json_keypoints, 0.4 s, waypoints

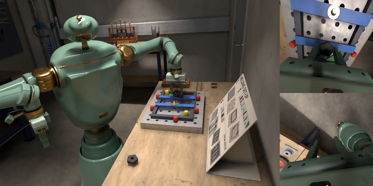R 365 -359 172, 1 0 -100, -100 1 -1, 50. L 347 412 103, 0 0 -100, -83 -56 0, 46. Base. Camera 1194 -438 674, -75 51 -42, 60 79 -10
{"right": {"points": [364.4, -359.3, 291.9, 400.4, -359.6, 172.2, 330.6, -358.8, 171.6]}, "left": {"points": [347.4, 412.1, 223.4, 319.8, 393.2, 103.5, 374.9, 430.3, 103.4]}, "base": [0.0, 0.0, 0.000]}

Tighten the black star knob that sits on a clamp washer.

{"right": {"points": [364.3, -359.1, 292.0, 400.3, -359.3, 172.3, 330.5, -358.6, 171.7]}, "left": {"points": [348.0, 413.2, 224.0, 320.8, 423.2, 104.0, 374.6, 402.9, 103.9]}}
